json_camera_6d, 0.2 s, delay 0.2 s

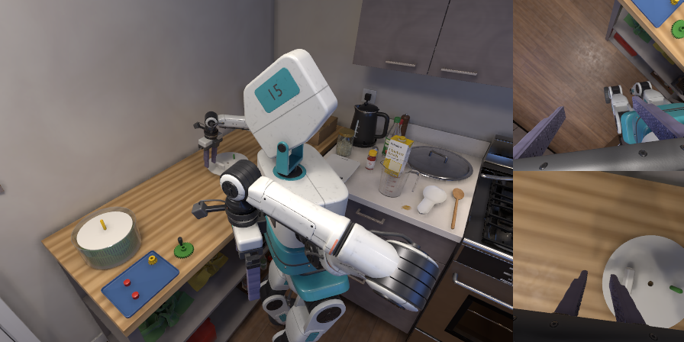R -243 -43 1527, -12 76 63, 58 -46 67, 42. L -23 228 683, 2 82 57, -25 -55 80, 128. Base. Camera 919, -2 -82 -57
{"right": {"position": [-0.243, -0.043, 1.527], "rotation": [-0.807, -0.449, 0.384, 0.578, -0.464, 0.672], "gripper": 0.042}, "left": {"position": [-0.023, 0.228, 0.683], "rotation": [-0.969, 0.159, -0.188, -0.245, -0.552, 0.797], "gripper": 0.128}, "base": [0.000, 0.000, 0.000]}

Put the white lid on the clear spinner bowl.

{"right": {"position": [-0.211, -0.066, 1.570], "rotation": [-0.784, -0.445, 0.433, 0.615, -0.465, 0.637], "gripper": 0.042}, "left": {"position": [-0.023, 0.228, 0.683], "rotation": [-0.969, 0.159, -0.188, -0.245, -0.551, 0.798], "gripper": 0.128}, "base": [0.000, 0.000, 0.000]}
